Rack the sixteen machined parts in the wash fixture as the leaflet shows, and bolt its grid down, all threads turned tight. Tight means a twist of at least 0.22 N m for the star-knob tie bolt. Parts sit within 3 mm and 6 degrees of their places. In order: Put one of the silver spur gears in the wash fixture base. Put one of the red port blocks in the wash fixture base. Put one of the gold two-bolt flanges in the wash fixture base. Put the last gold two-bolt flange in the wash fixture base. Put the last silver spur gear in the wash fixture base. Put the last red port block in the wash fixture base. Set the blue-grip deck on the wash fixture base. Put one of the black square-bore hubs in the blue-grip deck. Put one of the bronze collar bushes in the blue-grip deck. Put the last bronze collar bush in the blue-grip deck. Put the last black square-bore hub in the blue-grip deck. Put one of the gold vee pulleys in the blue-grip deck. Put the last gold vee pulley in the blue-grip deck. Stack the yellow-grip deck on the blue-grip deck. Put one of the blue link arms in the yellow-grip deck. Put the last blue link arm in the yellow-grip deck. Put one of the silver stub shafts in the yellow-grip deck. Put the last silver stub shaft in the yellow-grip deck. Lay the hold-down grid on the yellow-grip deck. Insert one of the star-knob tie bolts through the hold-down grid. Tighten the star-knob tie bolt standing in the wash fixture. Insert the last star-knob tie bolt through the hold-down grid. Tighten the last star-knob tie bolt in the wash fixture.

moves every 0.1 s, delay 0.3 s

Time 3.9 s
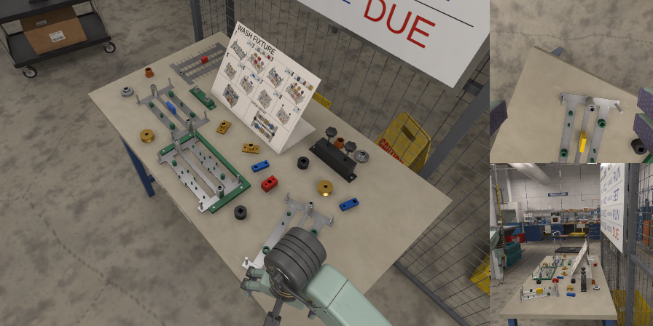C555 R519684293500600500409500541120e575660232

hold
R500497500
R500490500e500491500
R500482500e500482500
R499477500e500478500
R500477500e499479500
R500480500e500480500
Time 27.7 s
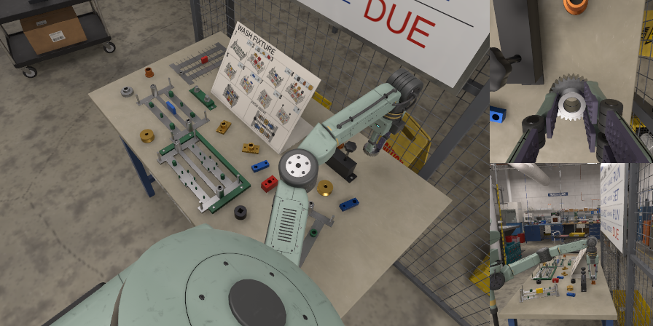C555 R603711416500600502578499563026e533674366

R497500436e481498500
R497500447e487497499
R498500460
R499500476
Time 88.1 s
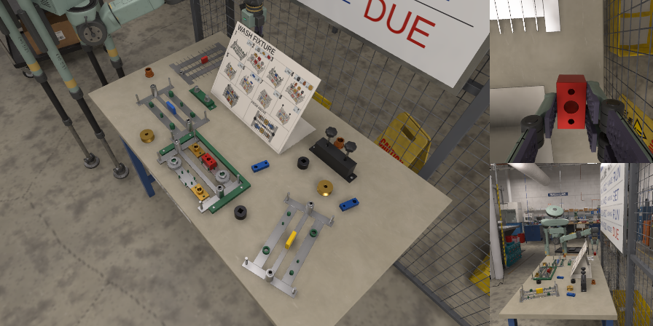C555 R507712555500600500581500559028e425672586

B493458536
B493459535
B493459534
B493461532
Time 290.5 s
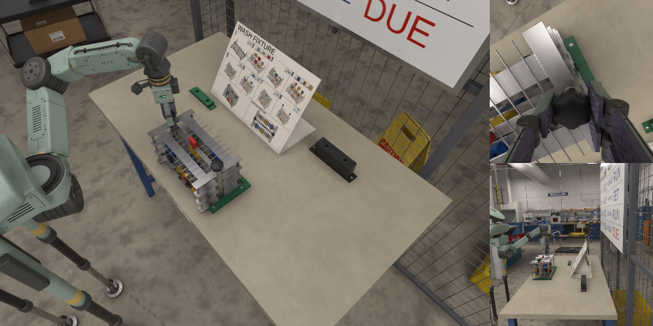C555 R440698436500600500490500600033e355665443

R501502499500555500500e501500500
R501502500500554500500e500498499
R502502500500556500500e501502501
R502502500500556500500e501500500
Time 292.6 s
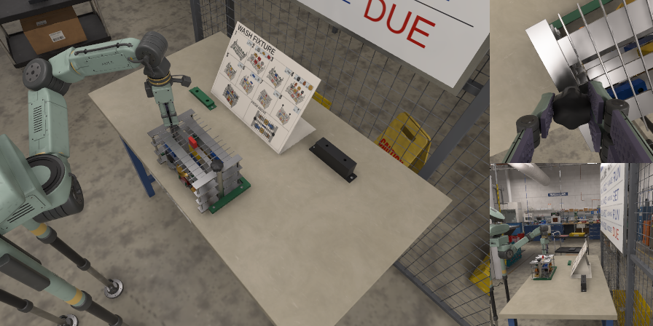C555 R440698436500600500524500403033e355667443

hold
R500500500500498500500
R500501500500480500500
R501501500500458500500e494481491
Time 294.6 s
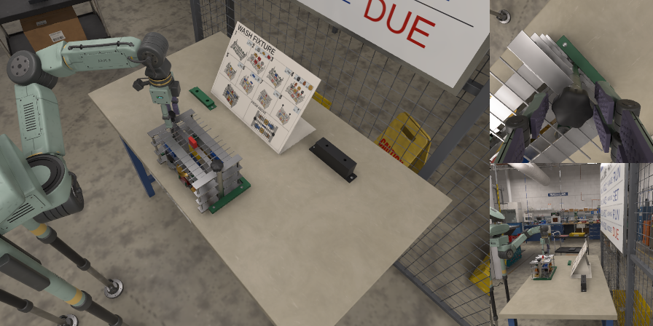C555 R440698436500600500496500600048e352656438

R500500500500442500500e500503502
R500500500500444500500e499498499
R500500500500443500500e499498499
R500500500500443500500e499500499
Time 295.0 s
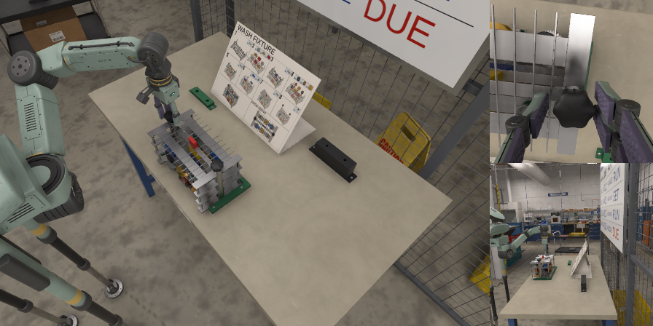C555 R441698436500600500421500561048e352657438

R500500501500443500500e499499499
R500500501500445500500e500502501
R500500500500462500500
R500500500500486500500e500502501
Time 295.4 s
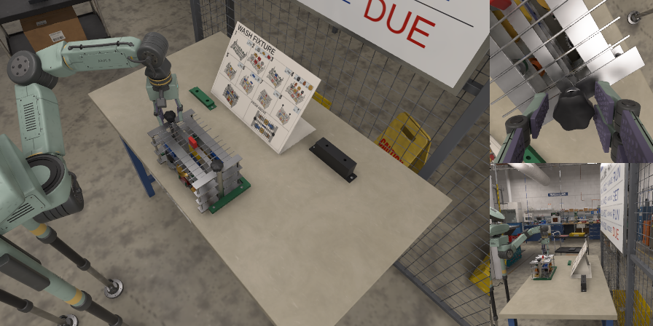C555 R441698436500600500402500479048e352656438

hold
hold
R500500500500500500477
hold
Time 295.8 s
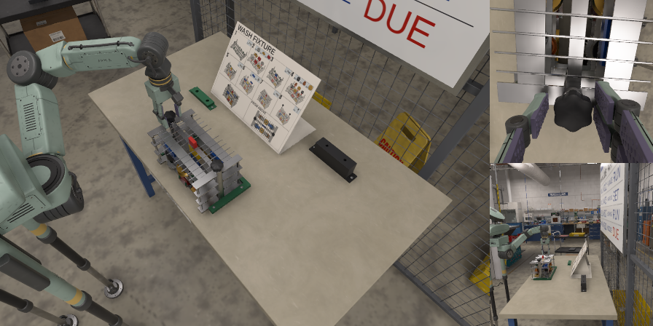C555 R440698436500600500428500431048e352656438

hold
hold
hold
hold
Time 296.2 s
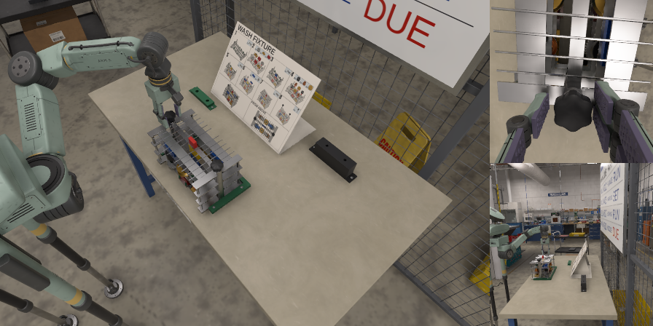C555 R441698436500600500428500430044e352657438

hold
hold
R501500501500502500500
R501500501500520500500
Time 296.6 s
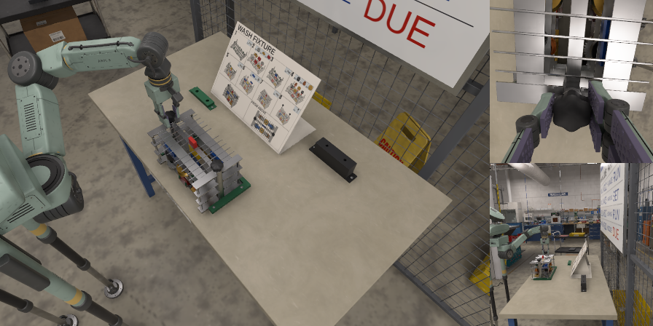C555 R440698436500600500428500430034e352657438

R501500501500543499500
R501500501500554499500e507523512
R501500501500558500500e504510505
R501500501500559499500e502505502
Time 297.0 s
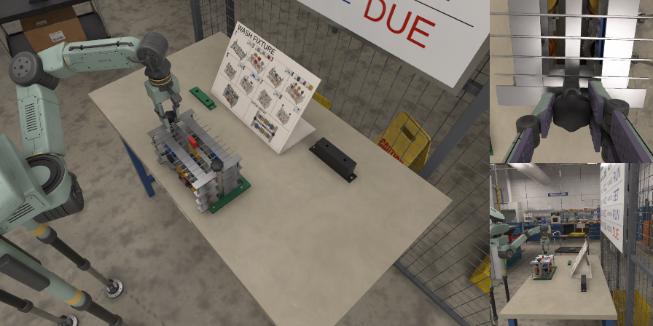C555 R440698436500600500420500440034e353659439

R502500501500559499500e501503501
R502500501500558499500e500497499
R502500501500559499500e501501501
R503500501500559499500e501501501
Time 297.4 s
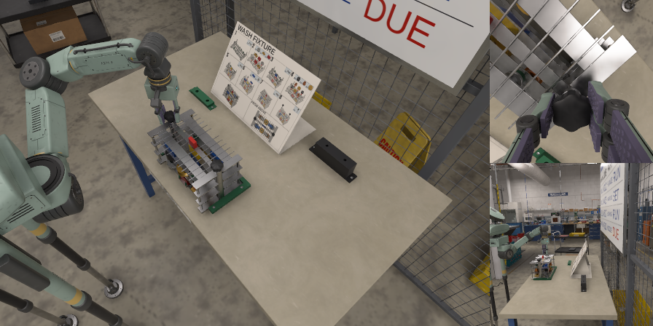C555 R440698436500600499402500521034e354665442

R503500501500558499500e500497499
R503500501500557499500e502502501
R503500500500558499500e502500500
R504500500499558499500e501497499
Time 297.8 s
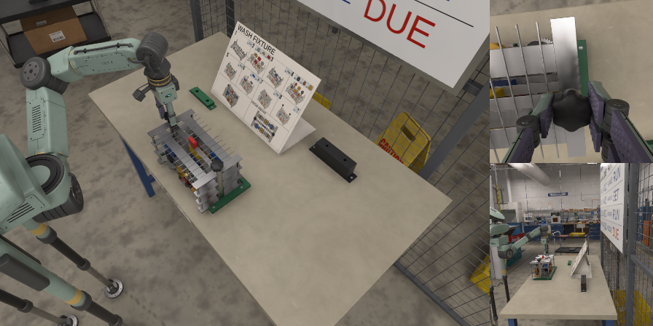C555 R440698436499600500454500589034e354665442

R504500500499559500500e502501501
R503500500500558499500e502502501
R503500499499558499500e502504502
R503500499499559499500e502501501
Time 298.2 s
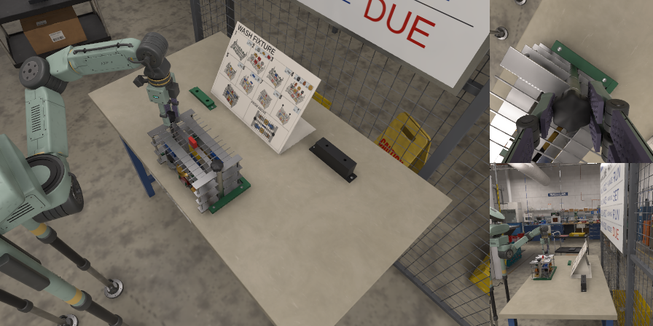C555 R440698436499600500538500593034e354664442

R503500499499559500500e500497499
R503500498500558500500e502502501
R503500498500559500500e501502501
R502500498499558500500e500497499
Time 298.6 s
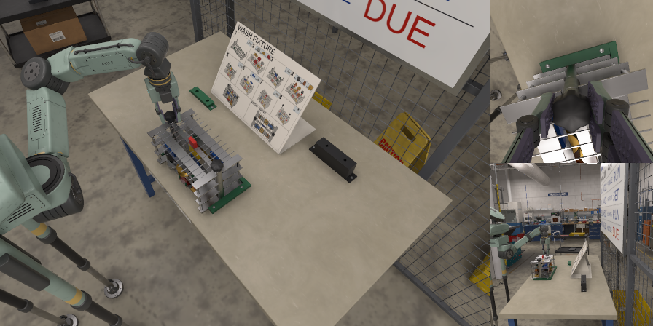C555 R440698437499600500595501530034e355665443

R502500498499558500500e501500500
R502500498499558500500e502504502
R502500498500556500500e503505503
R501500499500538500500
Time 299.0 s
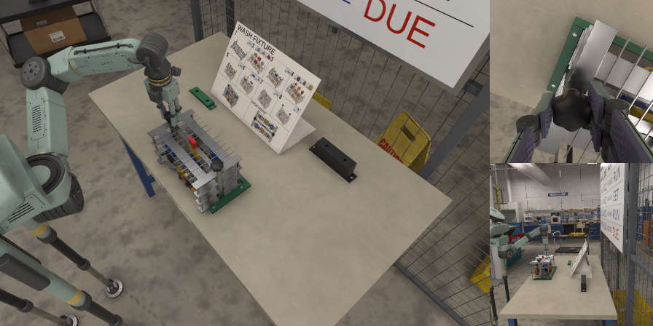C555 R440698437500600501584500445034e354665442

R501500499500515500500
hold
hold
R501500499500501500514
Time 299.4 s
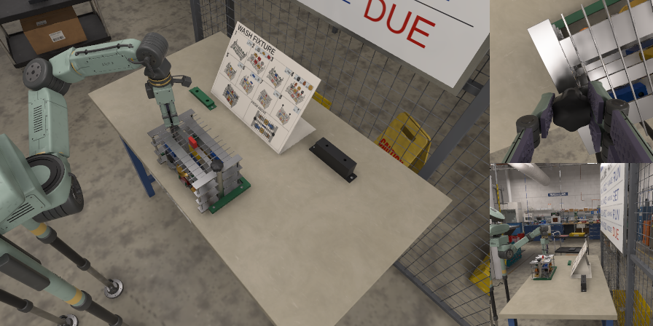C555 R440699437500600501524500403034e355667443

hold
hold
hold
hold
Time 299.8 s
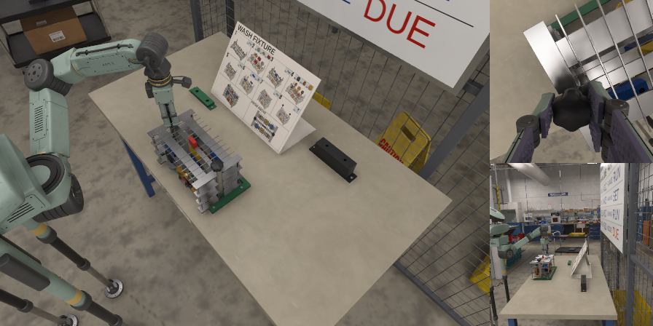C555 R440698436500600501521500402035e355667444

hold
R500500500500491500500e498493497
R500500500500468500500e494483492
R500500500500450500500e491476488
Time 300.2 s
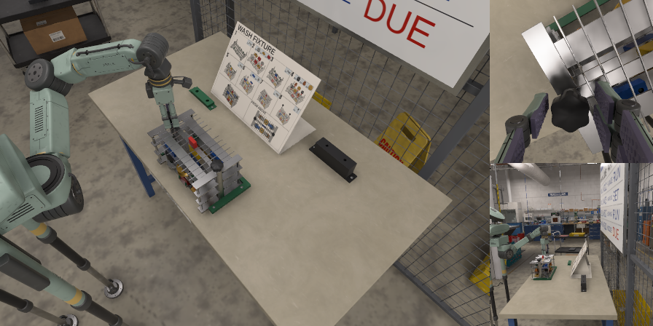C555 R441698436500600501521500402048e356667444

R500500500500445500500e493475487
R500500500500443500500e495484491
R500500500500443499500e498493496
R500500500500442499500e499499499
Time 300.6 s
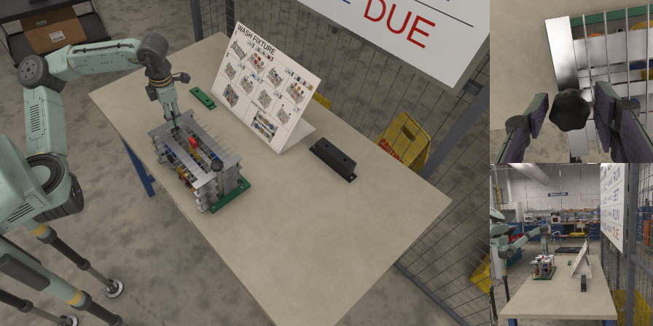C555 R441699436500600501560501420048e354661441

R500500500500443500500e501503502
R500500500500443500500
R500500500500442500500e499498499
R500499500500442500500e500503502
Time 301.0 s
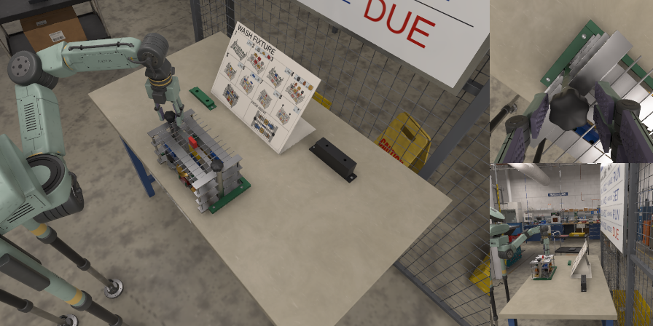C555 R441699436500600501600500494048e352656438

R500500500500444500500e500500500
R500500500500444500500e500500500
R500500500500443500500e500504502
R500500500500444500500e500502501
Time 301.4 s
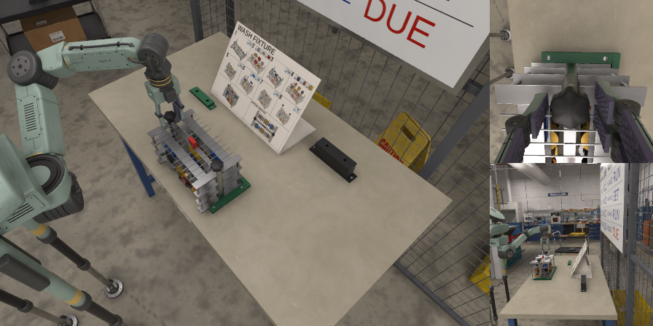C555 R441699436500600500568500573048e352656438

R500500500500444500500e499499499
R500500500500443500500e499499499
R500500500500444500500e499498499
R500500500500443500500e499499500
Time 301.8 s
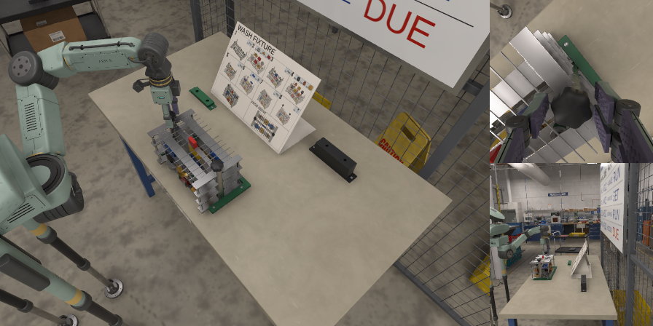C555 R441699436500600500489500599048e352657438

R500500500500443500500e500502501
R500500500500443500500e499501500
R500500500500444500500e499500500
R500500500500444500500e500503502
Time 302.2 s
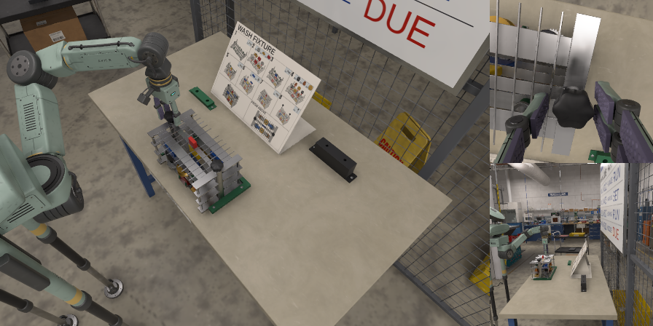C555 R440699436500600500416500555048e352656438

R500500500500443500500e500503501
R500500500500453500500e500502501
R500500500500475500500
hold
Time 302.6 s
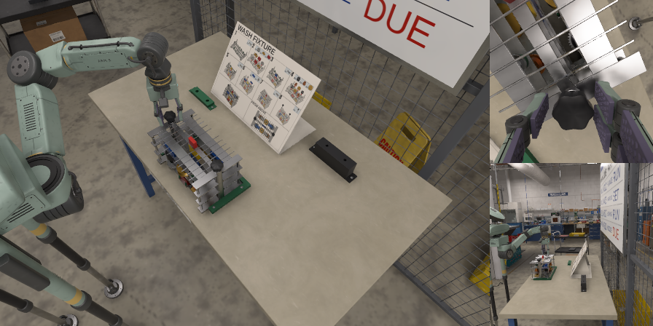C555 R440699436500600500404500471048e352657438

R500500500500499500500
hold
hold
R500500500500501500477
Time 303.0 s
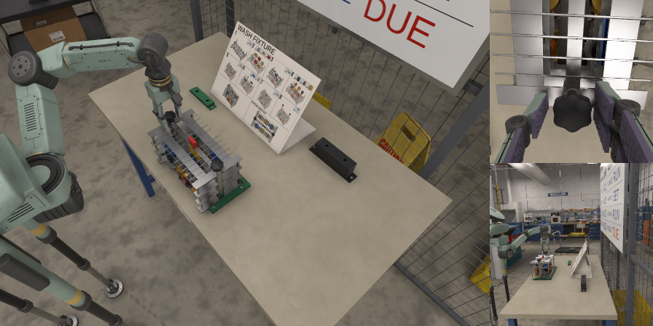C555 R440699436500600500426500433048e352657438

hold
hold
hold
hold
hold
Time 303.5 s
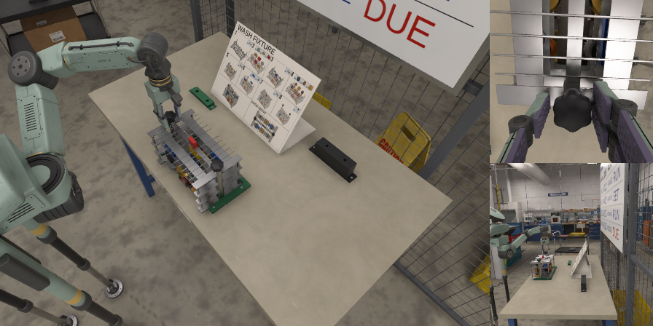C555 R440699436500600500426500433040e352657438

hold
hold
R501500501500509500500
R501500501500531500500
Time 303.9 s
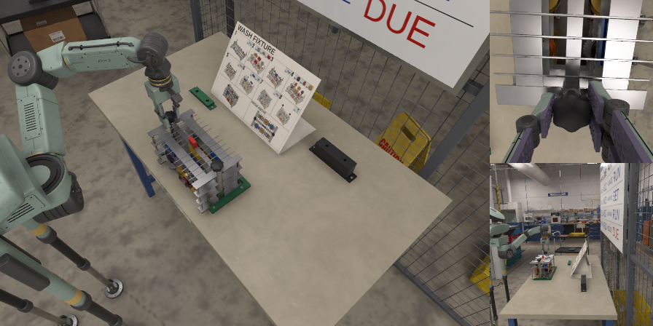C555 R440699436500600500426500433034e352657438

R501500501500550499500
R501500501500557499500e506519509
R501500501500558500500e503508504
R502500501500558499500e501502501
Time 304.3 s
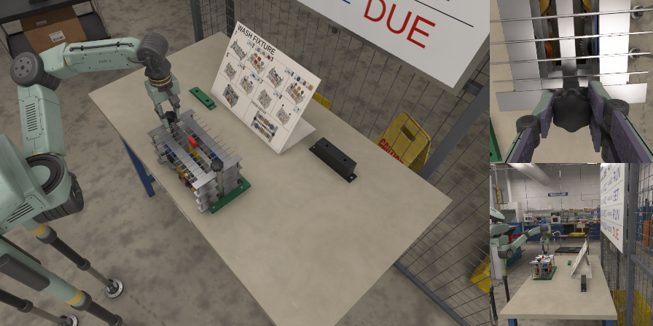C555 R440699436500600500414500450034e353660440

R502500501500557499500e501500500
R502500501500558499500e501500500
R503500501500559499500e500499500
R503500501500558499500e501500500
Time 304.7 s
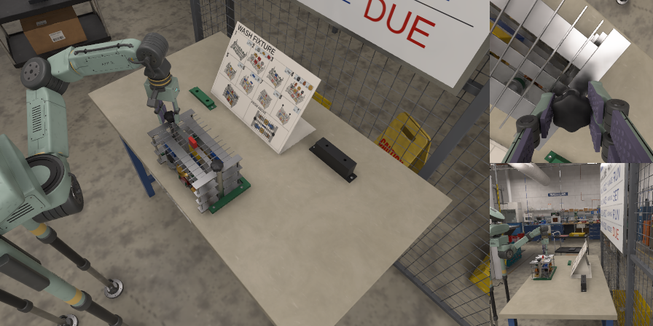C555 R440699436500600499406500533034e354665443

R503500501500558499500e501500500
R503500501500557499500e501500500
R504500500500557499500e502501501
R504500500499557499500e501497499
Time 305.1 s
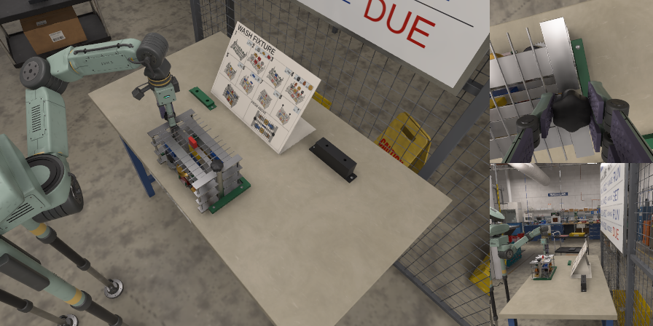C555 R440699436499600500465500594034e354665442

R504500499499558499500e501500500
R503500499500558499500e502502501
R503500499500558499500e501501501
R503500499499559499500e502501501
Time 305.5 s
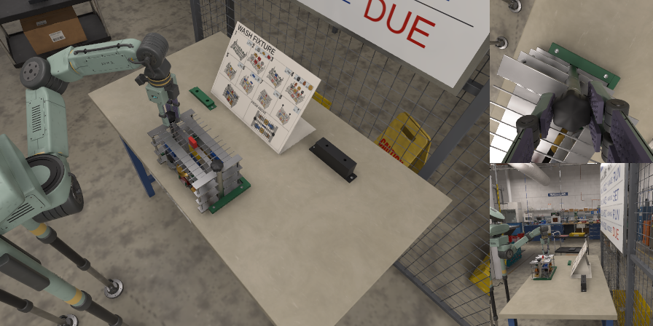C555 R440699436499600500549500587034e354664442

R503500499499559500500e501499500
R503500498500558500500e501500500
R502500498500559500500e502502501
R502500498499558500500e501500500
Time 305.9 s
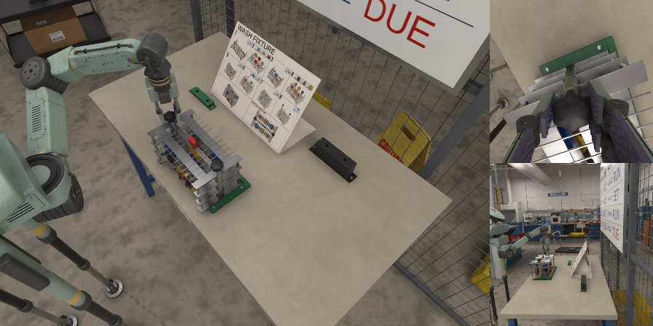C555 R440699437499600501598501518033e354665443

R502500498499558500500e503506503
R502500498500558500500e502504502
R502500498500550500500e501502501
R501500499500527500500
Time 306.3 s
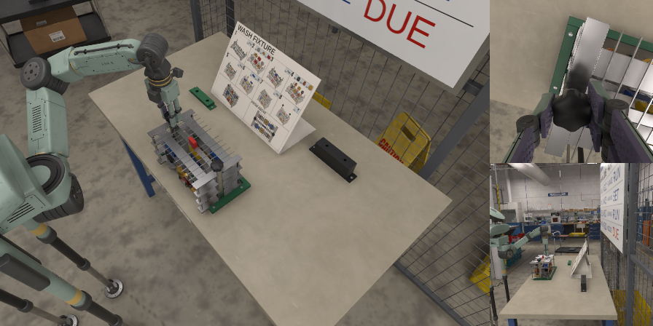C555 R440699437500600501577501436033e354665442

R501500499
R501500499500502500500
hold
hold
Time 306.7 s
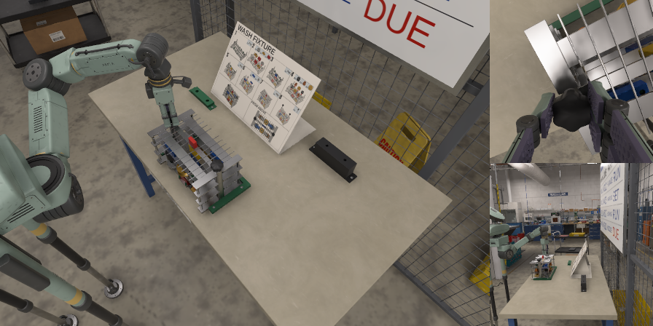C555 R440699437500600501522501402033e355667443

R501500499500500500514
hold
hold
hold
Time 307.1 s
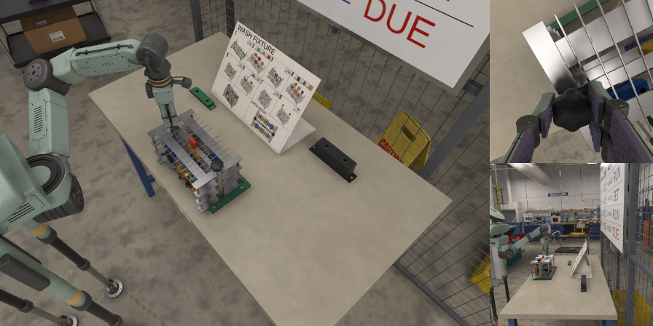C555 R440699437500600501521501402033e355667443

hold
hold
R500500500500491500500
R500500500500469500500e495484493
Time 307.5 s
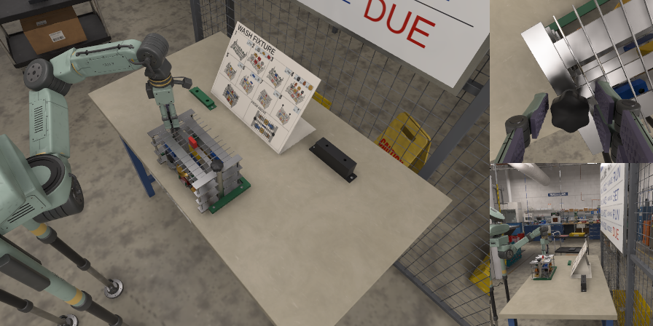C555 R441699436500600501521501402048e355667443

R500500500500450500500e492475488
R500500500500443500500e492473486
R500500500500444500500e495484491
R500499500500443500500e498492496
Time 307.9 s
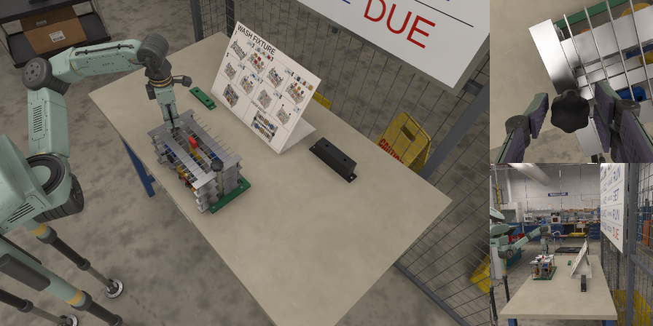C555 R441699436500600501540501409048e354664442

R500500500500444499500e499500500
R500500500500442499500e500503502
R500500500500443500500e500502501
R500500500500443500500e500499499
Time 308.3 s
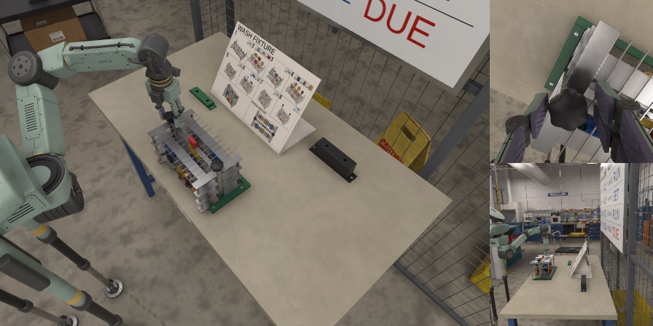C555 R441699436499600500596501471048e353656438

R500500500500444500500e500502501
R500500500500442500500e499498499
R500500500500443500500e499498499
R500500500500444500500e500502501
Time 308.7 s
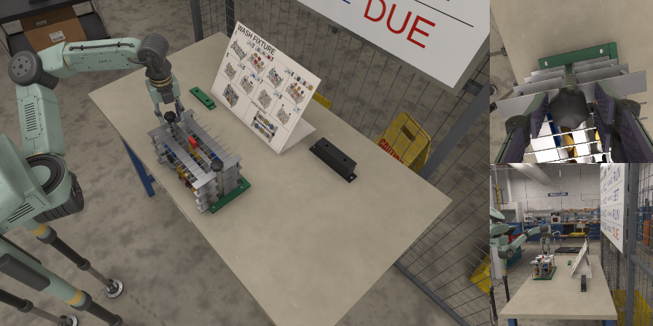C555 R441699436500600500583500555048e352657438

R500500500500443500500e500502501
R500500500500442500500e499500500
R500500500500444500500e500502501
R500500500500442500500e500502501
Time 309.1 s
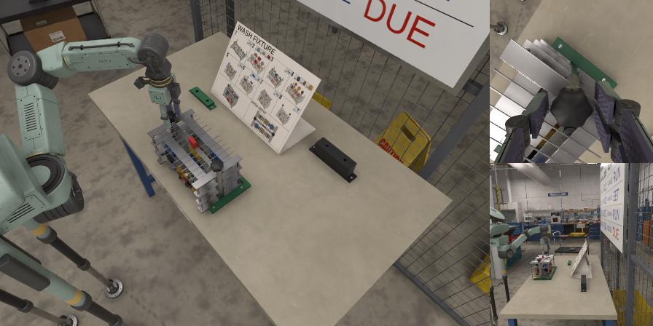C555 R441699436500600500512500599048e352657438

R500500500500442500500e499499499
R500500500500443500500e499499499
R500500500500444500500e499499499
R500500500500444500500e499498499
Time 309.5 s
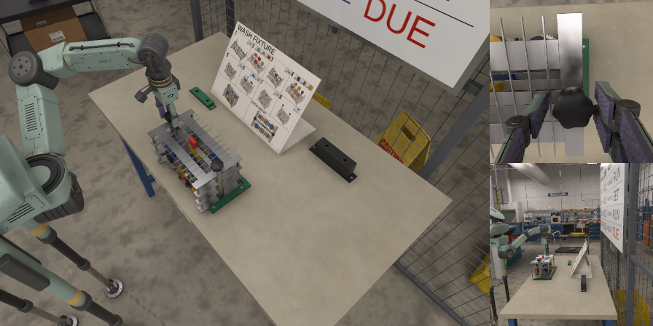C555 R441699436500600500431500572048e352657438

R500500500500443500500e499502501
R500500500500444500500e500503502
R500500500500452500500e500503502
R500500500500474500500
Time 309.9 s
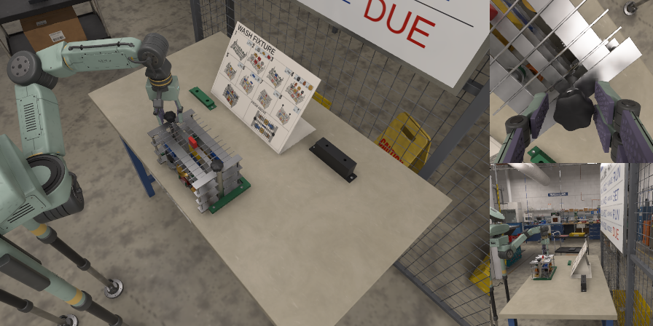C555 R440699436500600500400500493048e352656438

hold
hold
R500500500500500500477
hold
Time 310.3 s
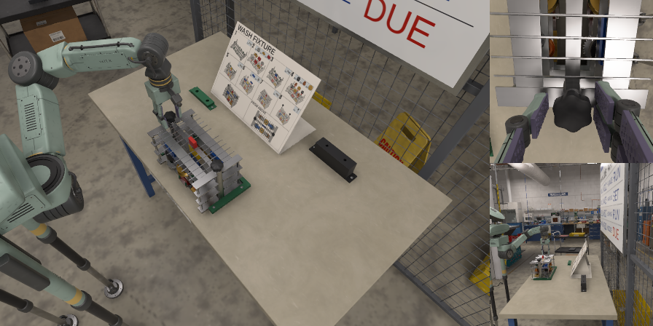C555 R440699436500600500425500434048e352657438

hold
hold
hold
hold
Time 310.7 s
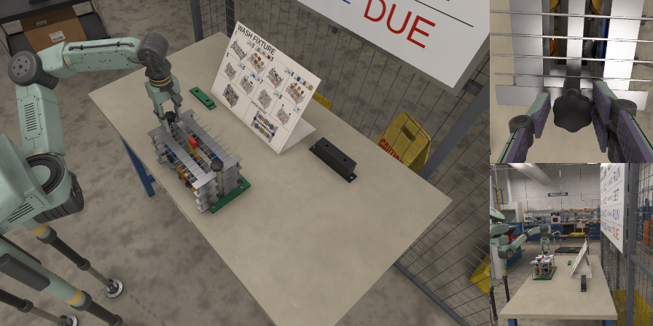C555 R440699436500600500426500433040e352657438

R501500501500502500500
R501500501500520499500
R501500501500543499500
R501500501500554500500e508524512
